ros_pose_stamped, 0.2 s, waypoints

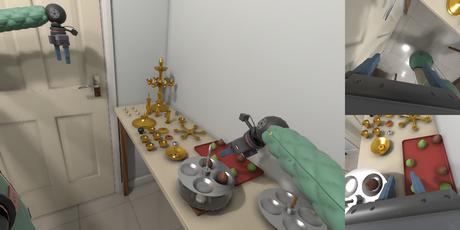R 763 -296 114, 13 63 -77, 98 -21 -1, 40. L 512 558 358, 0 0 -100, 0 -100 0, 110. Base. Camera 161 -530 521, 69 60 -40, 68 -73 6
right_pose: {position: {x: 0.7626, y: -0.2958, z: 0.1138}, orientation: {x: -0.732, y: -0.588, z: -0.265, w: 0.217}}
right_gripper: {position: 0.0404}
left_pose: {position: {x: 0.5118, y: 0.5576, z: 0.3581}, orientation: {x: 1.000, y: 0.000, z: -0.001, w: 0.000}}
left_gripper: {position: 0.1100}
base: {forward: 0.0000, left: 0.0000, turn_left: 0.000}

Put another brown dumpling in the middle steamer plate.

right_pose: {position: {x: 0.8031, y: -0.2978, z: 0.1010}, orientation: {x: -0.826, y: -0.449, z: -0.300, w: 0.162}}
left_pose: {position: {x: 0.5118, y: 0.5576, z: 0.3579}, orientation: {x: 1.000, y: 0.000, z: 0.000, w: 0.000}}
